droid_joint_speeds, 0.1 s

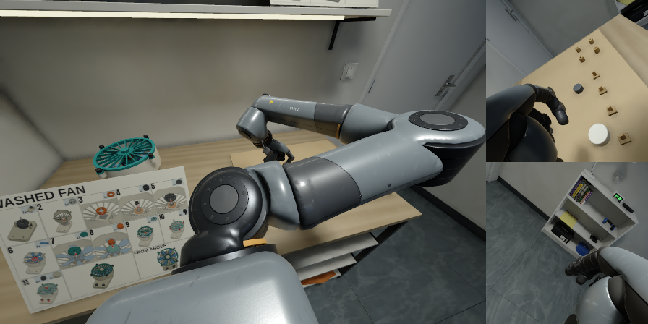R joints -66 102 85 143 85 -67 57, 436 -268 267, 0 0 -100, 100 1 0, 96, tips 17 -13 122, 29 106 123, 6 107 125, -18 107 121. L joints 104 15 110 126 -64 -93 -107, 305 500 138, 1 -1 -100, -97 -23 -1, 29, tips 17 -15 108, 27 -78 109, 6 -43 74, -13 -40 67. Torso joints 582. Base. Head 76 40. Camera 71 82 548, 19 75 -64, 97 -24 0

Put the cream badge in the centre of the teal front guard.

[-0.01, 0.00, -0.01, 0.00, -0.02, 0.01, 0.01, 0.00, 0.000, 0.000, 0.000, 0.000, 0.000, 0.000, 0.000, 0.000, 0.000, 0.000, 0.000, 0.000, -0.26, -0.16, 0.50, -0.34, 0.47, 0.30, -0.03, 0.70, 0.000, 0.000, 0.000, 0.000, 0.000, 0.000, 0.000, 0.000, 0.000, 0.000, 0.000, 0.000, 0.005, 0.000, 0.000, 0.00, 0.00, 0.00]
